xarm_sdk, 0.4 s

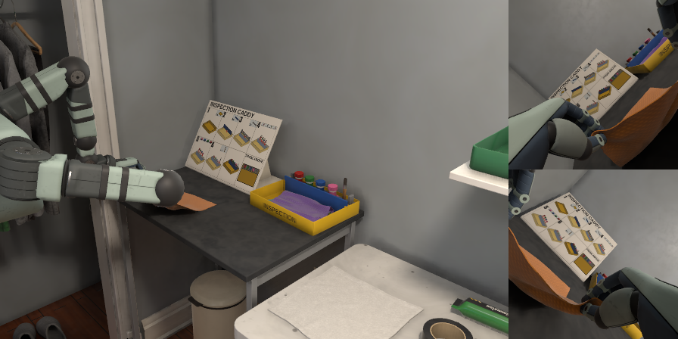R 530 3 100, 47 13 -87, 88 5 48, 0, tips 13 36 103, 17 46 105, 3 45 104, -11 41 102. L 525 177 103, 49 -10 -87, -87 -3 -49, 0, tips 13 -36 103, 18 -46 105, 3 -46 104, -10 -42 102. Base. Camera -157 -1226 757, 60 70 -38, 76 -65 0
right.set_servo_cartesian([530.2, 2.8, 99.7, 151.3, -5.2, 95.8])
right.set_gripper_position(0)
right.move_thumb(12.7, 36.3, 103.0)
right.move_index(17.4, 45.9, 105.0)
right.move_middle(3.0, 45.0, 104.2)
right.move_ring(-10.7, 41.2, 102.4)
left.set_servo_cartesian([525.0, 177.4, 103.1, -150.5, -5.8, -91.5])
left.set_gripper_position(0)
left.move_thumb(12.9, -35.8, 102.8)
left.move_index(17.5, -45.6, 104.8)
left.move_middle(3.3, -46.0, 104.4)
left.move_ring(-10.4, -41.7, 101.9)
base.move(0.0, 0.0, 0.0)

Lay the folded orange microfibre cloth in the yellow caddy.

right.set_servo_cartesian([536.5, 1.6, 111.1, 152.2, -5.3, 95.7])
right.set_gripper_position(2)
right.move_thumb(13.7, 42.7, 100.6)
right.move_index(17.2, 41.0, 103.1)
right.move_middle(3.1, 43.3, 103.3)
right.move_ring(-10.7, 41.4, 102.4)
left.set_servo_cartesian([530.6, 176.0, 115.0, -151.5, -6.2, -91.4])
left.move_thumb(13.9, -41.3, 100.7)
left.move_index(17.0, -41.0, 103.2)
left.move_middle(3.4, -45.7, 104.1)
base.move(-0.1, 0.0, 0.0)
